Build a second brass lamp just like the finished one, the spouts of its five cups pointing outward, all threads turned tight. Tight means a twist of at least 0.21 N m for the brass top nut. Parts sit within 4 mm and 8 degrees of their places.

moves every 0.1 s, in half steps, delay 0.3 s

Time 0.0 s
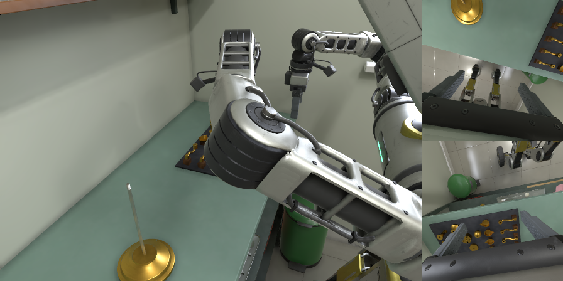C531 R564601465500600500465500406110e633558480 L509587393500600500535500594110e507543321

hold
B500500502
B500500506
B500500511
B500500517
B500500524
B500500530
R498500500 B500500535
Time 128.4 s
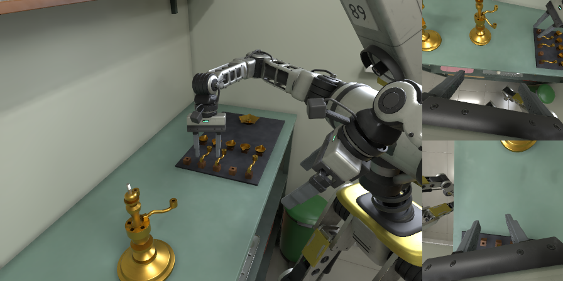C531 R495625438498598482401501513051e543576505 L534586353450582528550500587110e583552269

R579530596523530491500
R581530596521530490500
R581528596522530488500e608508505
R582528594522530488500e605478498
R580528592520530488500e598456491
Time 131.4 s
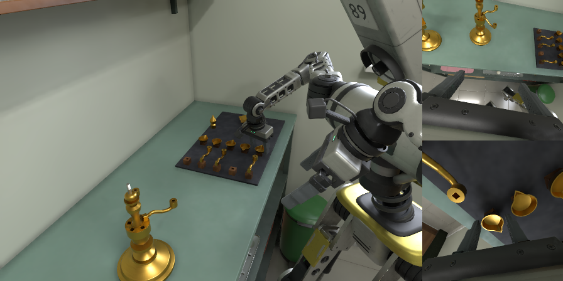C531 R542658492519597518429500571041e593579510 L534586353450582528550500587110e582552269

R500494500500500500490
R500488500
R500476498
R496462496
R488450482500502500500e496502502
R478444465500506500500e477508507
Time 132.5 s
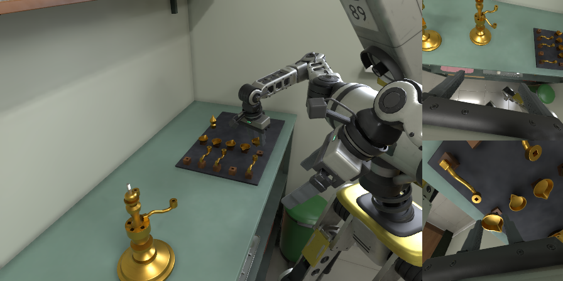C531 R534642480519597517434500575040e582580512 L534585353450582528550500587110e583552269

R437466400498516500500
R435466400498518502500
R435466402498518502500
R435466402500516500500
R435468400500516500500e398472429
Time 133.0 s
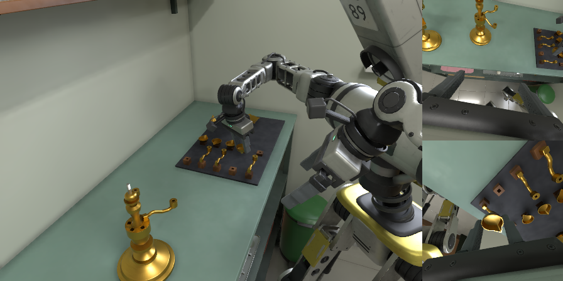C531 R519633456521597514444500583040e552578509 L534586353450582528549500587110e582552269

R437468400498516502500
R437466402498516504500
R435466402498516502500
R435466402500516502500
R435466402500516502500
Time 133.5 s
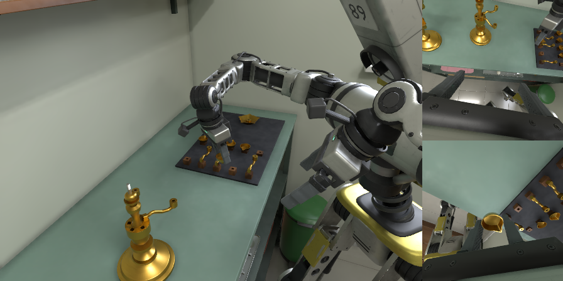C531 R500623427523597509460501591040e518571487 L534586353450582528549500587110e582552269

R435466402498516502500
R435468402498516502500e464478399
R437470406500516502500e472474394
R443480417500514502500e481486403
R452490430500510504500
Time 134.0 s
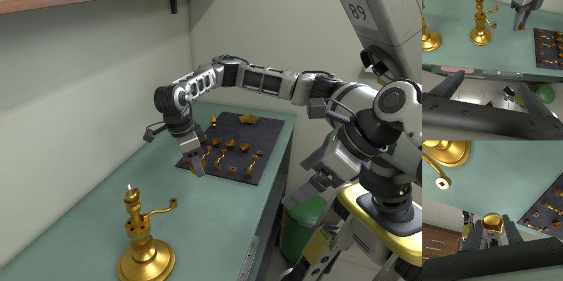C531 R482614400523597505474501597040e504566460 L534586353450582528549500587110e582552269

R465504454500508502500
R479512473
R489516491498502502500
R496512498
R500506502
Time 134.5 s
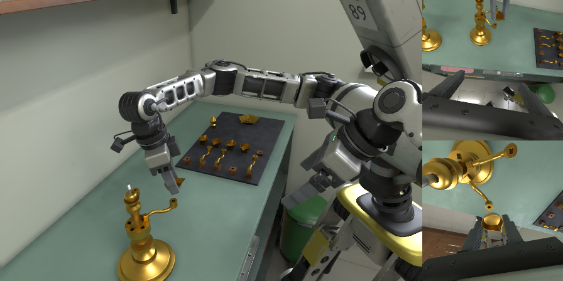C531 R471611383523597503483501599040e501564441 L534586353450582528549500587110e582552269

hold
hold
R500506500
R502512500502500500500
R502514500
R502512500
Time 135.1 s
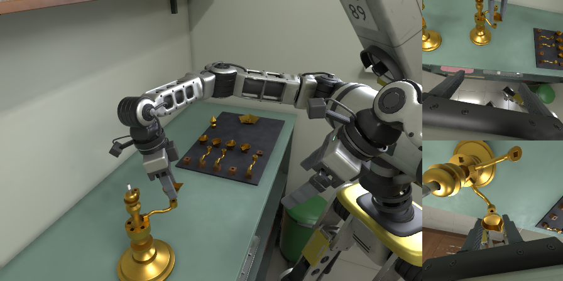C531 R471613383522597502483501599040e501565440 L534586353450582528550500587110e583552269

R502510502
R502508502
R500510500
R500512500
R500512500
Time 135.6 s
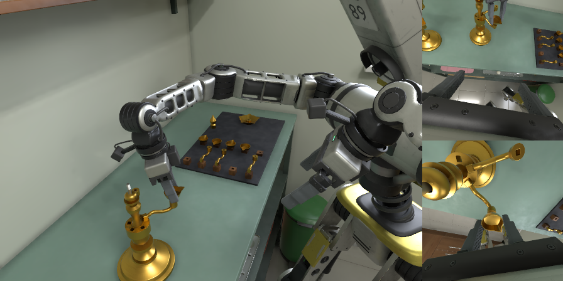C531 R471617383522597503484501599040e500567440 L534586353450582528550500587110e583552269

R500512500
hold
hold
hold
R500500500500500500512
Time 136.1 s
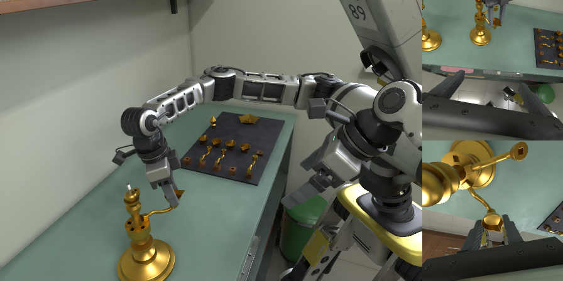C531 R471620383522597503484501599040e500568440 L534586353450582528550500587110e583552269

hold
hold
hold
R500496500
R500490500
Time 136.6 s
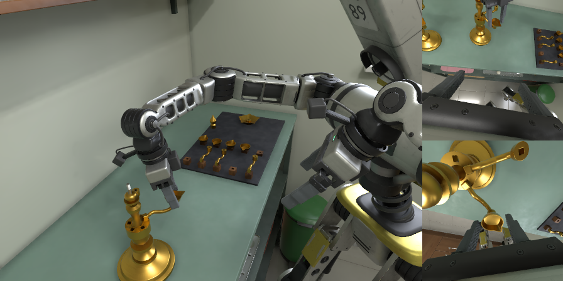C531 R471620383522597503483501599052e500568440 L534586353450582528550500587110e583552269

R502482504500498500500
R502474514500494500500
R506476533500486502500
R510484556499476506500
R515498578497466508500
R519510599497458510500
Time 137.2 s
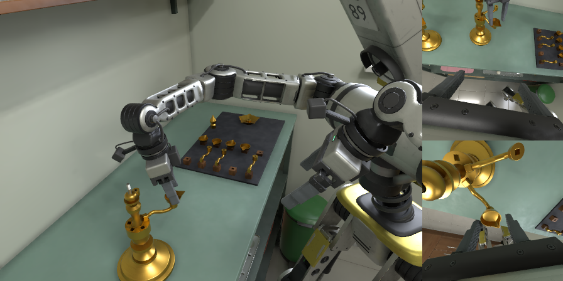C531 R471616384522597504481501598052e500566441 L534586353450582528550500587110e583552269

R521520609495456509500
R521522611495458507500
R523524611497462506500
R523526611497468506500
R523526613498476504500
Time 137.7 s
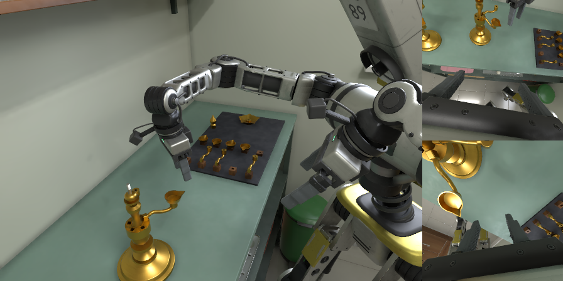C531 R476617406513599507451500587052e505567465 L534586353450582528550500587110e583553269

R523526611498480502500
R523526609498482502500
R523526611498484502500
R523526611498484502500
R525526612498484502500
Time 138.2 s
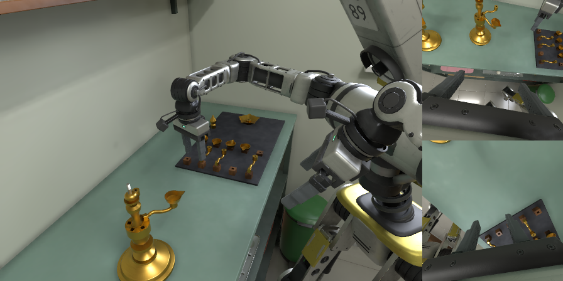C531 R483624440506600506428500569052e527574495 L534586353450582528550500587110e583553269

R525526612498484502500
R523526611498482502500
R523526609498482502500e582514526
R523526609498484502500e576516519
R523526609498484502500e569512514
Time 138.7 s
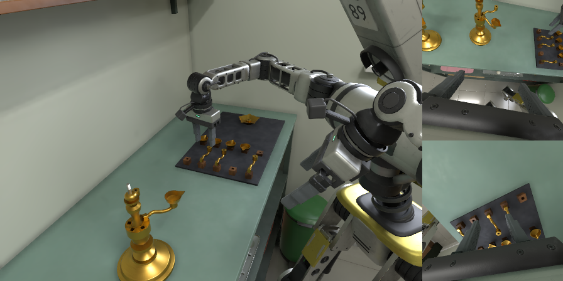C531 R489631470503600503418500557052e550578508 L534586353450582528550500587110e583553269

R524528608498484502500e559508509
R521532595498484502500e544506505
R515538574498488502500e528508501
R512542550500492500500
R507540527500496500500
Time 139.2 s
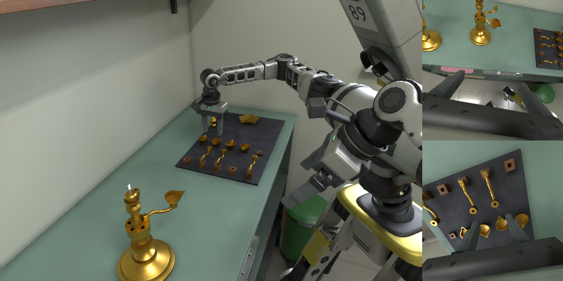C531 R495638497501600501411500545052e565580512 L534586353450582528550500587110e583553269

R503532512
R500518504
R500508500
hold
hold
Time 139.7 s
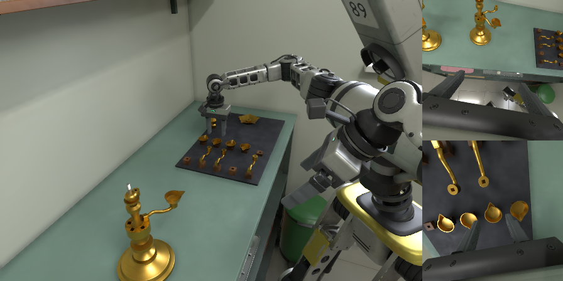C531 R498649509500600500408501539052e569581512 L534586353450582528550500587110e582552269

R500506500
R500512502
R502520502
R502528502500498500500
R502532502
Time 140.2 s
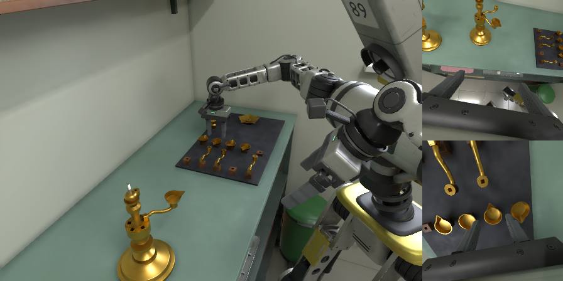C531 R498650509500600500408500539052e568581512 L534586353450582528550500587110e582552269

R500528500
R500520500
R500510500
R500504500
hold
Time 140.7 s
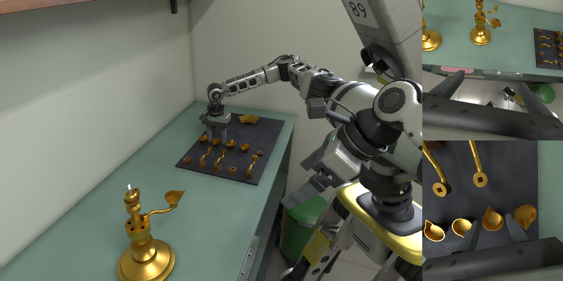C531 R498658510501600500408500538052e567581512 L534586353450582528550500587110e582552269

hold
hold
R500500500500500500460
R500500500500500500460
R500500500500500500460
R500500500500500500490
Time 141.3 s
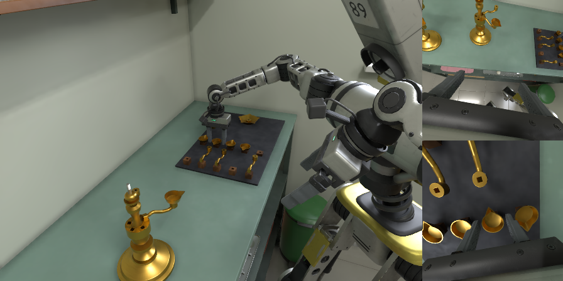C531 R498658510500600500408500538041e567581512 L534586353450582528550500587110e582552269

R500496500500500500490
R500492500500500500490
R500482500
R500468498500502500500
R495454489500508500500e508506501
R487446472500518500500
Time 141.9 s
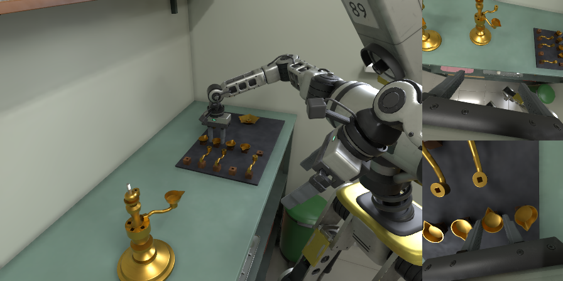C531 R498657510500600500408500538040e567581512 L534586353450582528550500587110e582552269

R476446449500530500500
R465450425500544498500
R458458410500554498500
R453464400500562498500
R450466395500566498500
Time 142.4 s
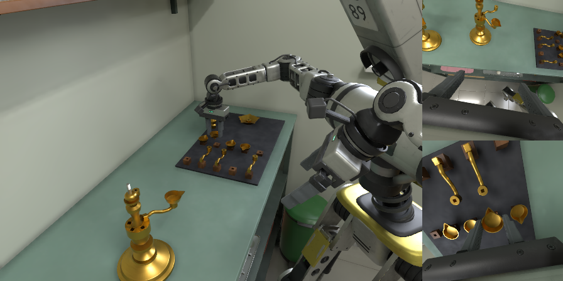C531 R495645504500600500413500550040e567581512 L534586353450582528550500587110e583552269

R450468393500566498500
R450468393500566500500
R450466393500566500500
R450466393498566500500
R450466393498566500500e416476442
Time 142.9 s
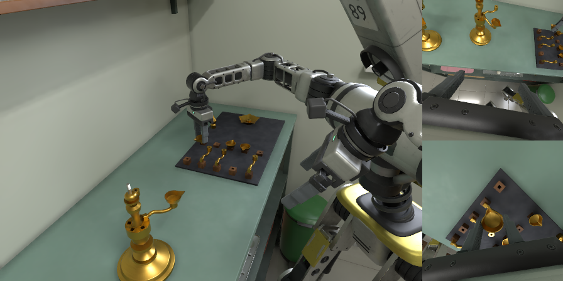C531 R481634474502600500459500591040e543577505 L534586353450582528549500587110e582552269

R450466393500566498500e421472436
R448466395500566500500e422472426
R450468395498566500500
R450464393498566500500
R450466393498566500500
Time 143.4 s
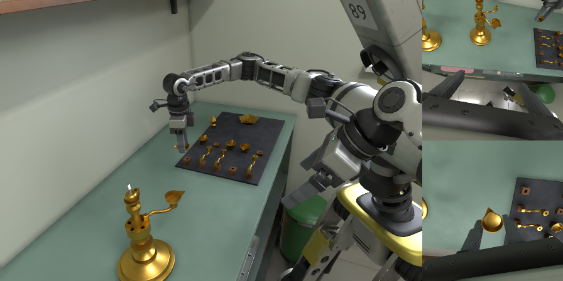C531 R468625445503600499520501598040e520571489 L534586353450582528549500587110e582552269

R448468393500566500500
R448468393500564500500
R450466393498564502500
R453472402498560502500
R459484417500554502500
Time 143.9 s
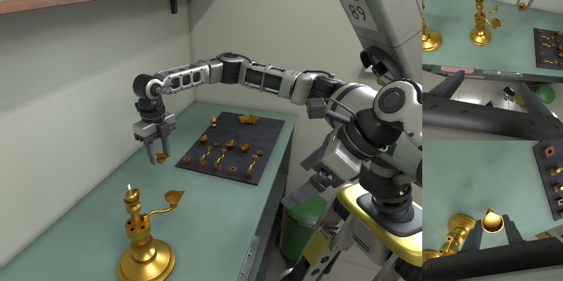C531 R454616416502600497573501569040e505565463 L534586353450582528549500587110e582552269

R469498438500542502500
R478508461500526502500
R486512480500514500500
R495512491
R498508498
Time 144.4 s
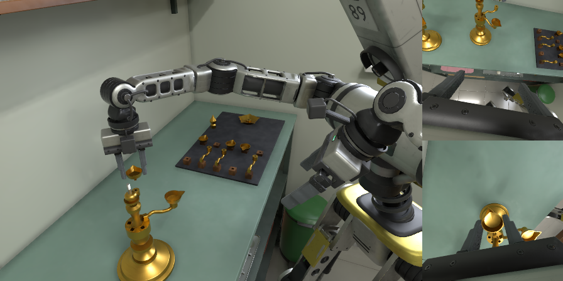C531 R443611394500600496596502527040e501564439 L534586353450582528549500587110e582552269

R500504502
hold
hold
hold
R504504502500504500500
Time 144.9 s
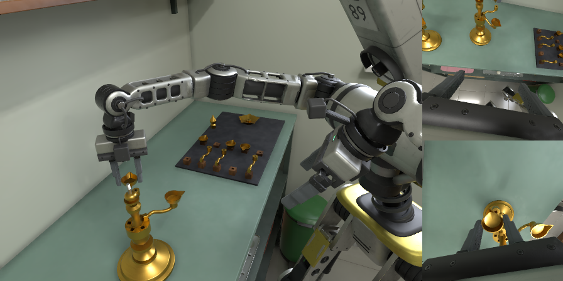C531 R442614392499600496597502524040e501565437 L534586353450582528550500587110e583553269

R507510505500508500500
R509514507500508500500
R507514507500508498500
R506510503
R502508500
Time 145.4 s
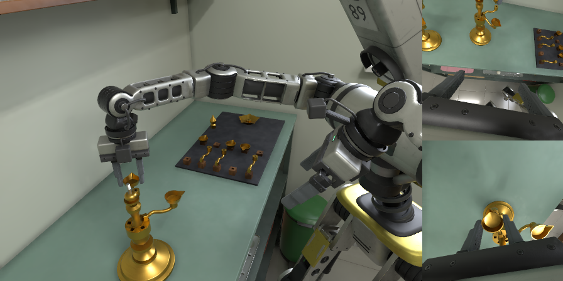C531 R443615393499600496598502520040e501565439 L534586353450582528550500587110e583553269

R500510500
R500512500
R500512500
R500512498
hold
